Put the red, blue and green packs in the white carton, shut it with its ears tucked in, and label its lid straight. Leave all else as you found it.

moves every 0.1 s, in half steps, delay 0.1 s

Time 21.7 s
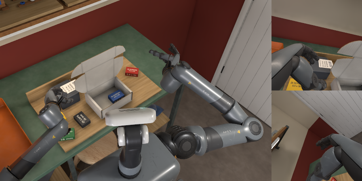C550 R543698476441507580578527556096t517487622i529606623m506607625r487540567e622712380 L435741439544565562581500442059t516491623i527416625m506415625r487460567e395735316

R433512488476468558500e496520507
R430502485473468566500e491522511
R430488480469468572500e490524513
R433472480467468580500e490524513
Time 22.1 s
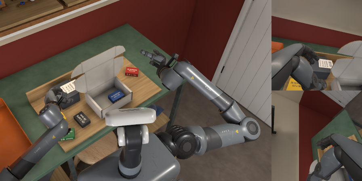C550 R527699472424489564541568561096t517487622i529606623m506607625r487540567e621717383 L435741439544565562581500442059t516491623i527416625m506415625r487460567e395735316

R444454481466470587500e491524511
R457438486463472592500e489524515
R473424496459474599500e488526516
R492416507456478604500e485526517
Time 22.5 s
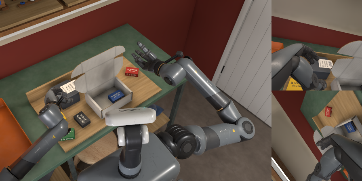C550 R516686468431454555474588541096t517487622i529606623m506607625r487540567e619722386 L435741439545565562581500442059t516491623i527416625m506415625r487460567e395735316

R513412521452482606500e484528519
R535414539450484610500e483528520
R557426557447488610500e481530521
R574446576443492610500e480528523
